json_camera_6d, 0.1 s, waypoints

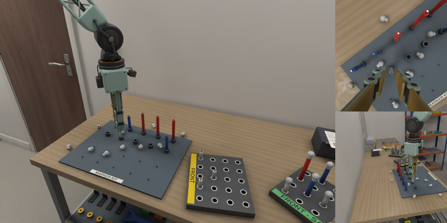R -197 49 855, -1 87 49, 38 45 -81, 28. Base. Camera 547, 1 -87 -48
{"arm": {"position": [-0.197, 0.049, 0.855], "rotation": [0.925, -0.179, 0.334, 0.379, 0.452, -0.808], "gripper": 0.028}, "base": [0.000, 0.000, 0.000]}

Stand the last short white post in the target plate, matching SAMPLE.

{"arm": {"position": [-0.198, 0.063, 0.863], "rotation": [0.925, -0.181, 0.333, 0.379, 0.453, -0.807], "gripper": 0.028}, "base": [0.000, 0.000, 0.000]}
